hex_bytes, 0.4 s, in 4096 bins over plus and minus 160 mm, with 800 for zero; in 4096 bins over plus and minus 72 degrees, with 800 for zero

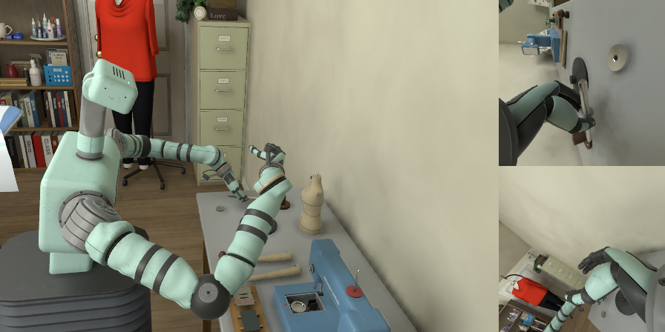R 57 450 1061, -59 -10 80, 79 16 60, 46, tips 13 10 104, 18 69 105, 4 69 105. L 21 820 1424, 60 77 21, -33 0 94, 20, tips 13 -23 104, 17 -55 105, 3 -55 105. Base. Camera 860, 2 43 90, 100 -6 0

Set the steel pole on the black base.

8008008008008008006E48008008008008008008008008006BF7EC67D80C8037E3F10800800800800800800800800800800800800
